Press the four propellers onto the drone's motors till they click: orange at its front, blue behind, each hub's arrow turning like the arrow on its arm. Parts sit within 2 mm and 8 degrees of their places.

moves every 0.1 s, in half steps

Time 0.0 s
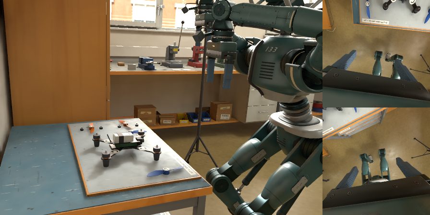C514 R548507562500600500477500597110e557466636 L550533474501600500476500597110e610488433

hold
B504498499
B513493495
B526486489
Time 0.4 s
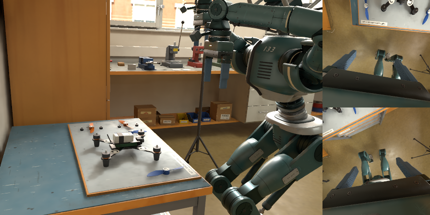C514 R544506564499600500478500597110e555466637 L545533476500600500477500597110e607488434

B538480484
B546475481
B551472480
B553471479
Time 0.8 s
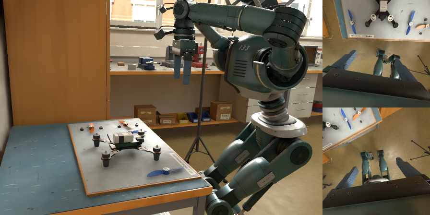C514 R522507576500600500483500599110e539466646 L518533487501600500482500598110e580488441

B551472479
B545475481
B536481486
B525487490
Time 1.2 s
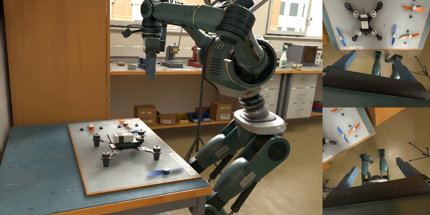C514 R503507587500600499488501599110e522466658 L494533499501600500488500599110e552488450

B512493495
hold
hold
hold
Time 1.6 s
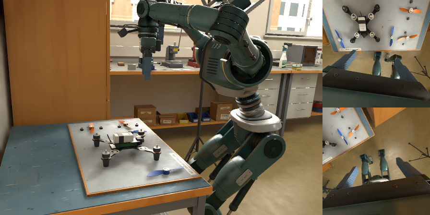C514 R502507588500600500489500599110e520466660 L493533500501600500488500599110e548488452

hold
hold
hold
L497514506500496500460
L491530513500492500460
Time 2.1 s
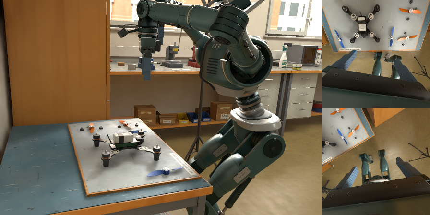C514 R502507588500600500489500599110e520466659 L492534501501600500487500599108e548488452

L484556524500492500460
L479576532500490500460
L476588539500490500460
L474592541500492502460e458516523
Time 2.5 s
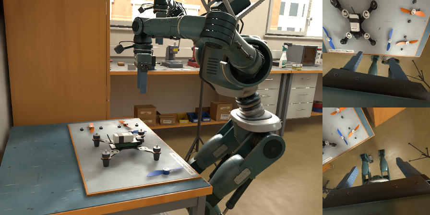C514 R501507588500600500489500599110e520466659 L488549507501600500480500598072e540492455

L474594541500492502460
L474592541502490502465
L474592539502490500500
L476590539500490500500
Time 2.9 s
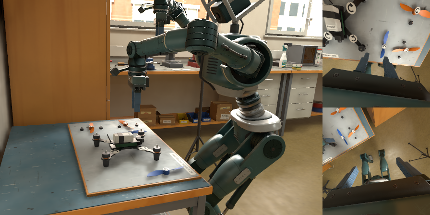C514 R501507588500600500489500599110e520466659 L483569516501600500473500596036e530498461

L478578535500490502500
L481564528500492502500
L486548522500492502500e476518523
L492532515500492502500e486508516
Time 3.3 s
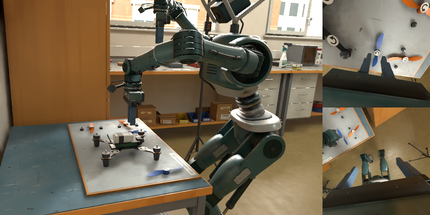C514 R501507588500600500489500599110e520466659 L479583522501600500467501594028e523504467

L495514507502494502500
hold
L500500500
hold
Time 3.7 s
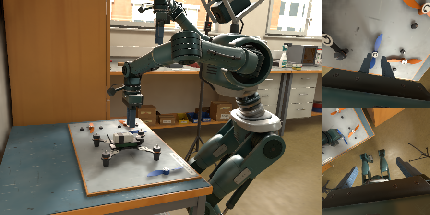C514 R501507588500600500489500599110e520466659 L478585523500600500464499593028e522505468

hold
hold
L502512498
L502524496
L502530496
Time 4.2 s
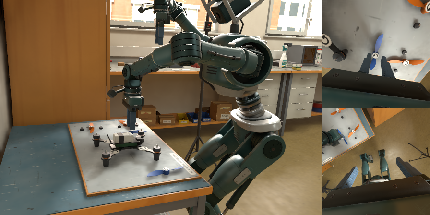C514 R501507588500600500489500599110e520466659 L479588523500600501464499593028e522506468

L500528498
L502518500
hold
hold
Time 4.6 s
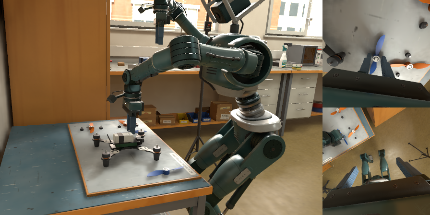C514 R501507588500600500489500599110e520466659 L479592522500600501464499593028e522508468

L500500498498500500472
hold
hold
hold
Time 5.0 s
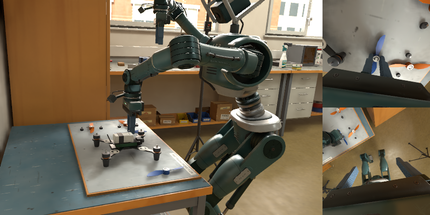C514 R501507588500600500489500599110e520466659 L479592522500600500464500593019e521508468

hold
hold
L500484502
L500464500
L500438498500496500500
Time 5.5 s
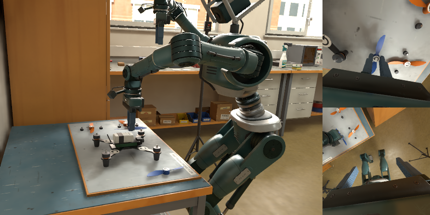C514 R501507588500600500489500599110e520466659 L479587522500600500464500593019e522506467

L499422492
L495426474500496498500
L493444452500494498500e529474475
L490468427500494500500e537486466
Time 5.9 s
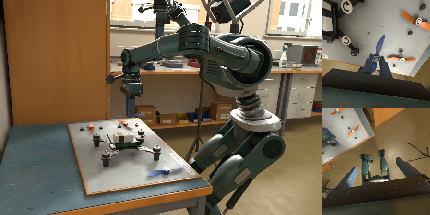C514 R501507588500600500489500599110e520466659 L478572515500600500460500592019e527500464

L486486407500494500500e542500459
L483498395e542510459
L482500393500496500500e537510466
L485500395498494500500
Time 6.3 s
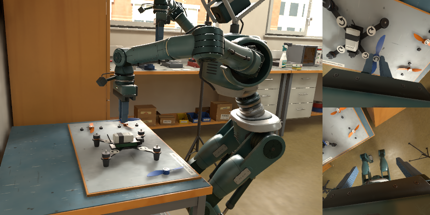C514 R501507588500600500489500599110e520466659 L474572493500600501457500590019e536501455

L485500395498494500500
L485500395500494500500
L485500395500494500500
L484500393498494500500
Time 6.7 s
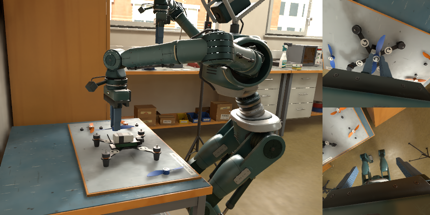C514 R501507588500600500489500599110e520466659 L471572473500600501454499589019e541504450

L483502397
L486506409498496500500
L490514425498494500500e496508500
L491522451e496508502
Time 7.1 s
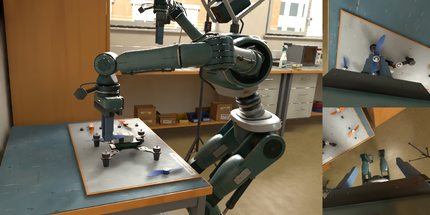C514 R501507588500600500489500599110e520466659 L468574452500600500450500587019e542506449

L493524473500496502500e492506503
L497518488e498504500
L500506496
hold
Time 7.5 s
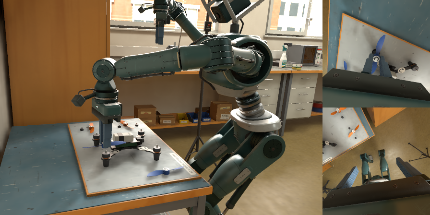C514 R501507588500600500489500599110e520466659 L468577449500600500449500586019e541507450

hold
L500500500
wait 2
L502504502
L504506504
L504506502
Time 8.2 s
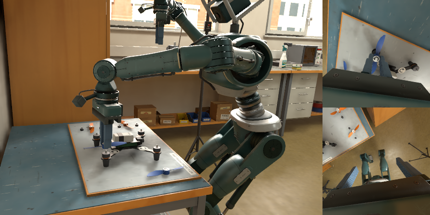C514 R501507588500600500489500599110e519466659 L468577450500600500449500586019e542508449

hold
L500502500
hold
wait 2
L500502502
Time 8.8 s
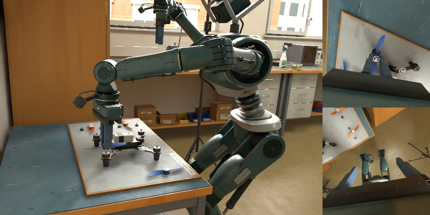C514 R501507588500600500489500599110e519466659 L468578450500600500449500586019e542508449

L500504502
L500506500
L500508500
L500510500
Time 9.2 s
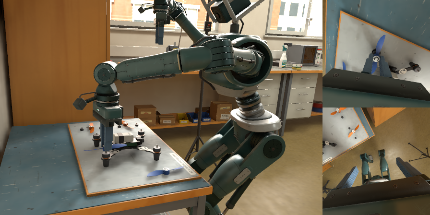C514 R501507588500600500489500599110e519466659 L469579450500600500449500586019e542508449

L500512500
L500516500
L498520500
L500522500
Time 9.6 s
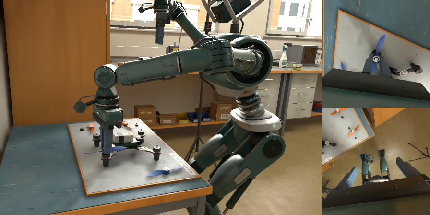C514 R502507588500600499489500599110e519466659 L468581450500600500449500586019e541509450

L500530500
L500532500
L500532500
L500534500
L500532500
L500516500
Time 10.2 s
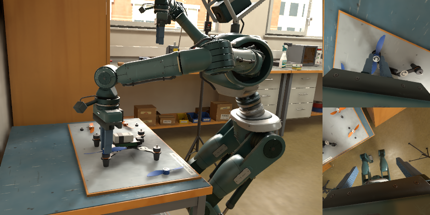C514 R502507588499600499489501599110e519466659 L468581450499600500449500586019e541510450

L500502500
L500498500
hold
L498496502
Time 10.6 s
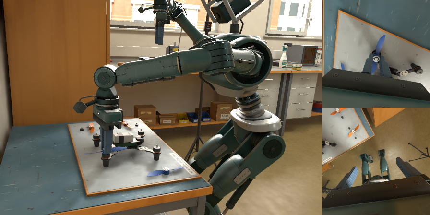C514 R501507588500600500489500599110e520466660 L468581450500600500449500586019e541510449

hold
hold
L500496500
hold
hold
L500496500
hold
L500496500
L500496500
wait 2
